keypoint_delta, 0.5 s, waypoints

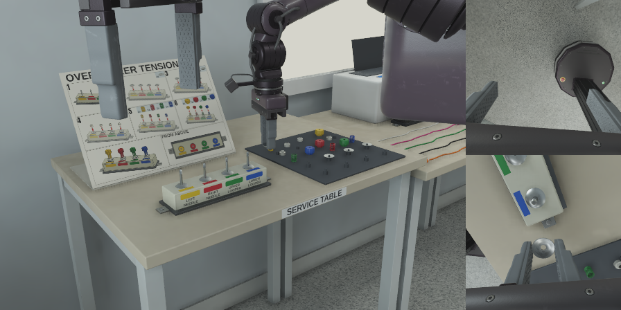R 74 356 1064, 0 100 0, -28 0 96, 26. L -73 87 422, 0 100 0, 43 0 90, 110. Base. Camera 1308, -1 34 94, 100 3 0

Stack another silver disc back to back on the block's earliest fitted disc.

R331490395492499525506499475 L501500499499500500499500500
